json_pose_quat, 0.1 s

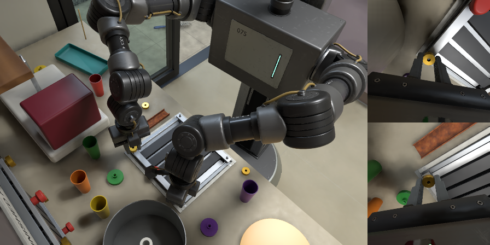R 566 -140 43, 0 0 -100, -91 42 0, 25. L 593 83 44, 2 0 -100, -95 -31 -2, 24. Base. Camera 855 281 886, -46 -35 -82, -64 77 3
{"right": {"position": [0.566, -0.140, 0.043], "rotation": [0.000, 0.539, -0.842, -0.002], "gripper": 0.025}, "left": {"position": [0.593, 0.083, 0.044], "rotation": [0.005, -0.808, 0.589, -0.010], "gripper": 0.024}, "base": [0.000, 0.000, 0.000]}

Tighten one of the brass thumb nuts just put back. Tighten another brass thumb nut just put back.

{"right": {"position": [0.566, -0.140, 0.044], "rotation": [0.000, 0.542, -0.840, -0.002], "gripper": 0.040}, "left": {"rotation": [0.006, -0.808, 0.590, -0.011], "gripper": 0.036}}
